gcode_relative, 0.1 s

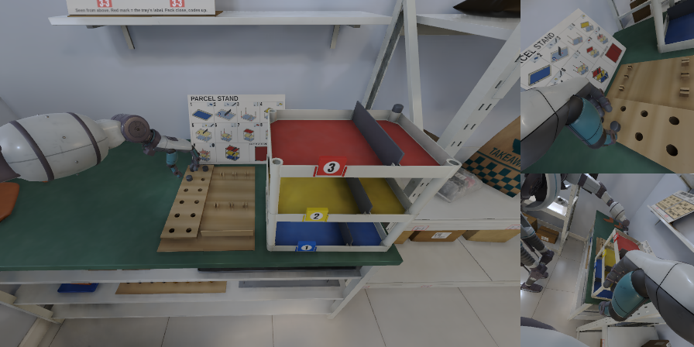R 402 -527 402, 0 0 -100, 34 94 0, 33, tips 21 31 153, 29 85 155, 6 85 154. L 822 281 71, 0 0 -100, -71 70 0, 43, tips 22 -26 153, 34 -89 155, 9 -89 155. Base. Head -1 42. Camera 214 -1 593, 74 -1 -67, -2 -100 0

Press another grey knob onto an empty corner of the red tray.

T2 G91 G1 X-0.6 Y0.4 Z-7.2 A-0.3 B-0.2 C0.3 S32.7
T2 M100 (thumb) 0.0 -1.5 0.0
T2 M100 (index) 0.0 2.0 0.0
T2 M100 (middle) 0.0 1.7 0.0
